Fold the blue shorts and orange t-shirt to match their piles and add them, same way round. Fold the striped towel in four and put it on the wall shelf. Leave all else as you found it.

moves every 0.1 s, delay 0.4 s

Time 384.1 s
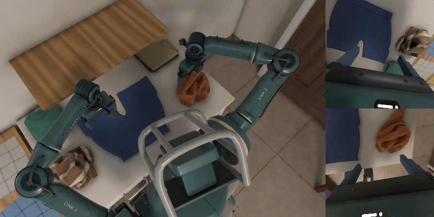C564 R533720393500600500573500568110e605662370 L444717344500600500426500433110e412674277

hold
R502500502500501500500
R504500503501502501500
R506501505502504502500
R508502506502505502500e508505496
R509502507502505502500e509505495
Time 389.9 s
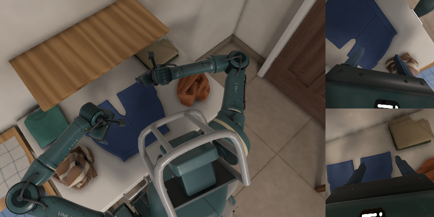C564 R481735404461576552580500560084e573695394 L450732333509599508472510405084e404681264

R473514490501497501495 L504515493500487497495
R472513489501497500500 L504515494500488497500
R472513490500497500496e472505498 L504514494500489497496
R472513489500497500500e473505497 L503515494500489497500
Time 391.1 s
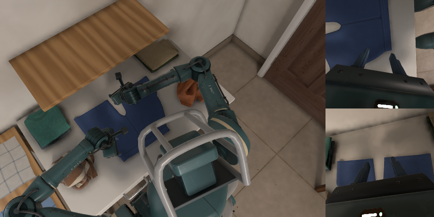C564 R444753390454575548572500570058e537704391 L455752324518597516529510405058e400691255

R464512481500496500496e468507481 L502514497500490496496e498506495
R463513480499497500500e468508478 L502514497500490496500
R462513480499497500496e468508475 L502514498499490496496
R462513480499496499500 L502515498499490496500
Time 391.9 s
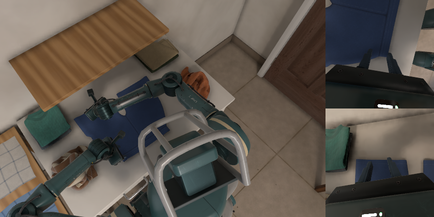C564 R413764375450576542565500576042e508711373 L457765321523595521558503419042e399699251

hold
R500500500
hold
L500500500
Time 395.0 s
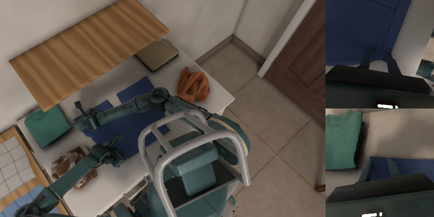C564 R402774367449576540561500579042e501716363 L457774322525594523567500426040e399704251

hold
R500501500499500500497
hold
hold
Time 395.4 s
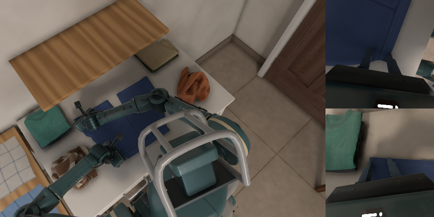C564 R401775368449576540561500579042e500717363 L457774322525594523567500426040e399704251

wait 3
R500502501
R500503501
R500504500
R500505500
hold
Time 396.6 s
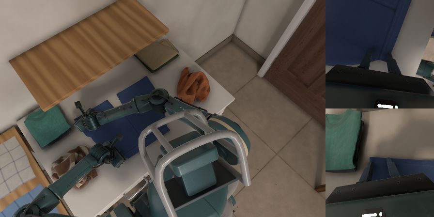C564 R401775368449576539561500579039e501717363 L457774322525594523567500426040e399704251

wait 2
R500505501500500499496 L500503501500500500495
R501505502
R501505502499500499494 L498502502500500500494
R502505503 L498503502
R502505503500500499495 L498503503500500500495
R502505504 L498503502
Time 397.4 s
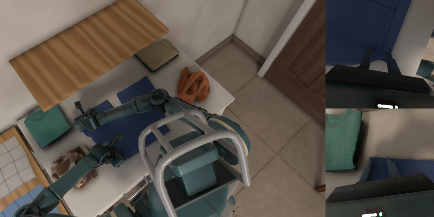C564 R401775368449576540561500579035e500717363 L457774322525594523567500425035e399704251

R502505503500501499495 L497503502500499500495
R502505503 L497503502
R502505503500500500494 L497503502500500500494
L498503502
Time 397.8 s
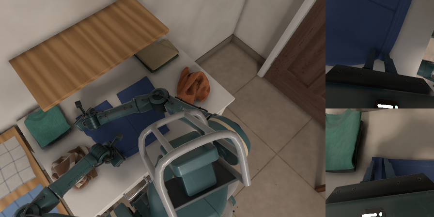C564 R402775368449576539561500579025e501717363 L456774322526594523567500425025e399704251

R502505503499500499495 L498503502500500500495
R502505504 L497503502
R502505504500500499497 L497503502500500500496
R502505504 L497504502
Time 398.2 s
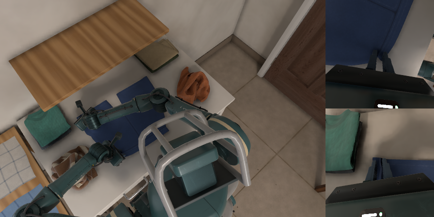C564 R402775369448576540561500579014e502717364 L456774323526594523567500426015e399704251

R502505503 L498504502
R502505503 L497503502
R502506503
hold
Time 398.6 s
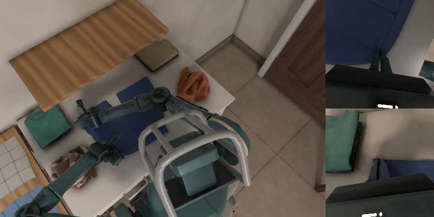C564 R403775370448576539561500579006e502717365 L455774324526594523566500425005e399704251

hold
L499504501
hold
hold
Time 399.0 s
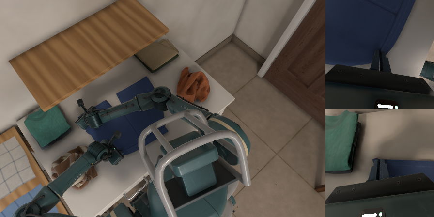C564 R403775370448576539561500579006e503718366 L455774324526594523567500425005e399704251

L499503500
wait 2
R501506502499501498500
R502505502499501497500 L499503500499499501500
R503500503500501498500 L500499501
R505494505501502499500 L502495502498500502500
R507484506 L506488504498501502500
R509476506501501501500 L509482506499501502495
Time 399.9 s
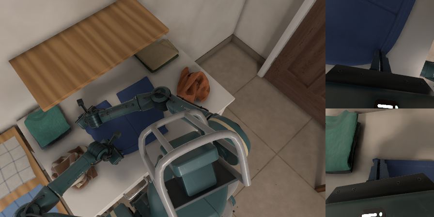C564 R403775371449577539561500579006e503717365 L454774325525594523567500426005e399704252

R511476508501501502500 L510482506498501502500
R511480508501501502500 L509485506498501502500
R511482509501501502500 L509488507498501502500
R512485509501501502500e512490513 L509489507499501503500
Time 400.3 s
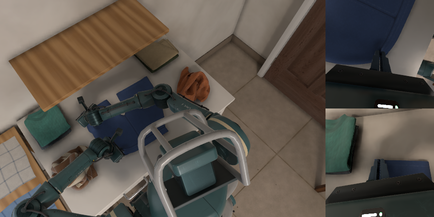C564 R406769373450576541563499578005e505715369 L457769326523595521566500425004e400701256

R513487510500502502500 L510489507499501503500
R514487510500502502500 L510490507498501502500
R515487511499502502500 L509491507498501502500
R515488512499502503500 L510492508498501502500
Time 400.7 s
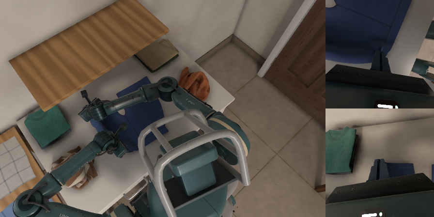C564 R411761377448574543564500577005e511711375 L461763329519596518565501424003e402698263

R516489512499503503500 L511492508498501502500
R517490513499503503500 L511493508498501503500
R518491514499503503500e519496512 L511494509498501503500
R519493514499503503500e521496512 L511495509498501503500
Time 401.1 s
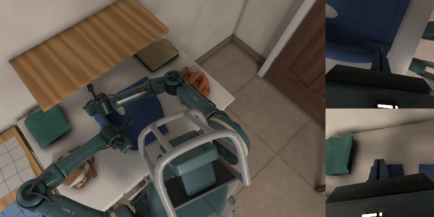C564 R418756381447573544567503575005e517709381 L465759332516598515564501423003e404695270

R516495512499503503500e517498509 L509496507498501502500
R511497509499502502500 L507498505499501501500
R505499504499501501500 L504499503
hold
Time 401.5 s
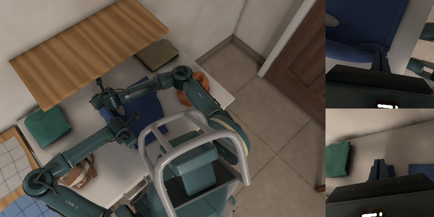C564 R426751387446571545570508571005e526707386 L470756336512599511563501422003e409692278

hold
hold
hold
hold
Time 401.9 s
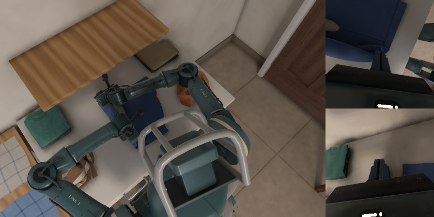C564 R429751389445570546571510570005e530707388 L472755337512599510562501422003e410692281

hold
R505500503500501501500 L503500502500501501500
R511499507499501501500 L507500505499501502500
R517499511498502502500 L511501508498501502500
R520498513497503503500 L513501510498502502500
R521499514497503503500 L514501510499502502500
R521499514497502502500 L514500510499502502500e515494517
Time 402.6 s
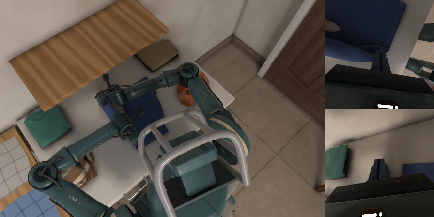C564 R431750391445570546572511569005e532707389 L473755338510599510561501421003e412691283

R520500514497502502500e524498506 L513501510499502502500e516494517
R520500514497503503500e524497505 L513501510498501502500e515499516
R520499514497503503500 L512501509498501502500
R519500513497502502500 L512502509499502502500
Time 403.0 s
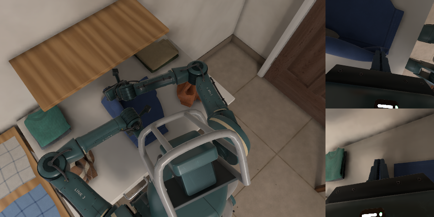C564 R440750396444570545574517566005e542708392 L479756342508599507559501420003e418690291

R518500513497502502500 L512502509499502502500
R518501513497502502500 L512502509498502503500
R518501512497502502500 L511502509
R517502512497502502500 L511503509499502502500
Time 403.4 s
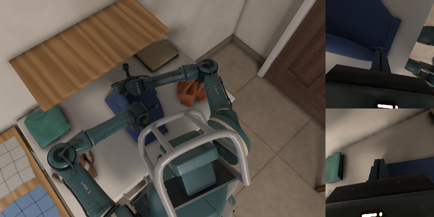C564 R449750402443569544575522562005e553708394 L485756346505600504558501418003e424690297

R516505512497502502500 L511505508498502502500
R517508512496501502500 L511506508498502502500
R517511512496501502500 L510508508499501502500
R516513512496501501500 L510509508499501502500
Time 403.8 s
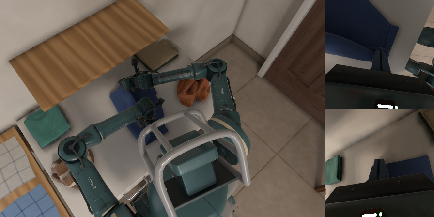C564 R456750408442569543576527558005e562708394 L490757350501600502555501417003e431690303

R515515512495501501500e516500498 L510510508498502502500
R515517511495501501500e514500498 L510511508498502502500
R515519511495501501500e514503497 L509513507
R515521511495501501500e512504497 L509513507499501502500
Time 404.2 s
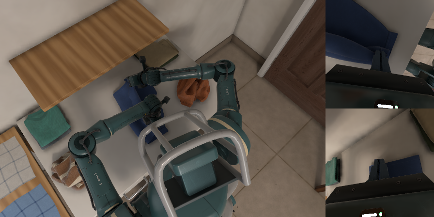C564 R464754413441570540577533555005e570710393 L494761354498600499554500416003e438692307

R514521511495501501500 L508513507498502502500
R513522510495500500500 L508514507498502502500
R510519508495500500500 L507512505
R508514505 L505508504500501501500
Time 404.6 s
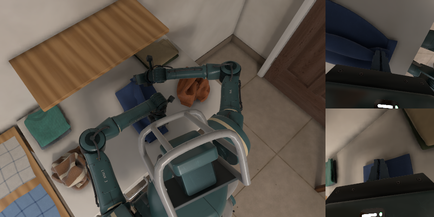C564 R470762417440572535577538551005e576710392 L498766357495600496552499415003e445696311

R504507503499500500500 L502504502
hold
hold
hold
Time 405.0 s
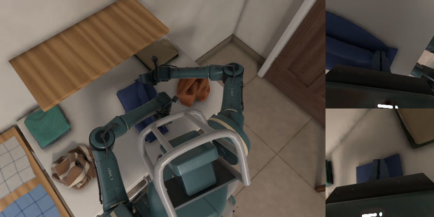C564 R475770421440574531577542548005e579712391 L501771359493600494550499414003e451699313

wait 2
R502500499 L501501500
R503500499499500500505 L503501499499500500510
R504499500 L504500497499500500504
R504499502500500500517 L505500496500500500515
R503497502 L505500495
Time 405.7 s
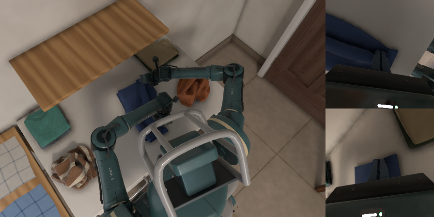C564 R475771421440574531577542549005e579712391 L502771359493600494550499414003e451699313

R503496502500500500527 L505500493500500500522
R503495502 L504500494
R503494502500500500520 L504500495500500500511
R502494502 L502500497
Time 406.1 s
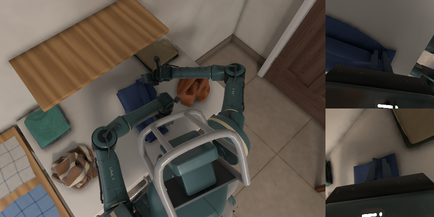C564 R477771421440574530577542548023e581712391 L503772358493600494550498414020e452699314

R501494502500500500508 L501499498
R501494501 L500498499
R502494501500500500504 L500496500500500500503
R502494501 L500495500
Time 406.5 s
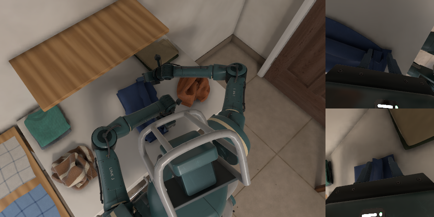C564 R478768422440574530577542548054e582711390 L505771356493600494550498414042e452699314

R502494500 L500495500
R501494500 L500496500
R501496500 L500496500
R500498500
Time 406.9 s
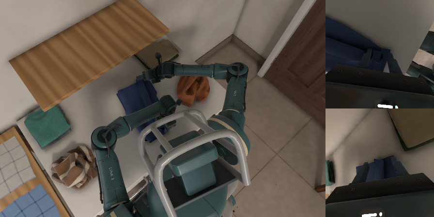C564 R479766423440574530577542548064e583710390 L505770355493600494550498414045e451698314

hold
hold
hold
R499498497501501497500 L499497500501501499500
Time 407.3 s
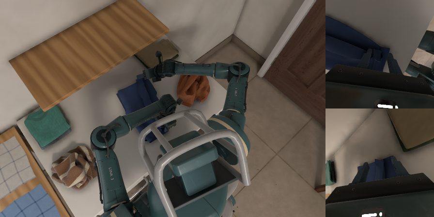C564 R479764423440574530577542548064e584709390 L505768355493600494550498414045e451697313

R499496494502501493503 L498493499501501499503
R497494491504502488500 L497489497502502499500
R498494489505502485500 L496487495503504499503
R497493488505502484500e473489507 L494486494503505499500
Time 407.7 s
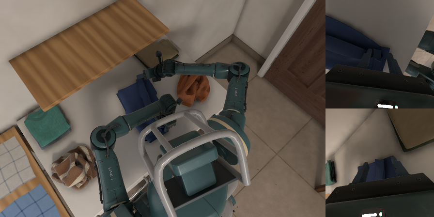C564 R479763422442575531578541548064e583709390 L505768355493600494550499413045e451697313

R497493489505503484500e472490506 L493485493502505499503
R497493489504503485500e472494504 L491486492502505499500
R498494489504502486503e473494503 L490486492502505499503
R499495490504502487500e473494502 L490487491502506499500
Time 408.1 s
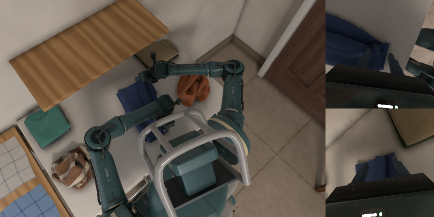C564 R478761418459583537585521548067e575706393 L503763353495600499545501411050e446693311

R499496491503502488500e475495501 L490487490501506500503
R498497492502502490500e478495500 L489486490501506500500
R499498493502502492500e483495500 L488487489500506500504
R499499494502501493500 L486488489500507500500
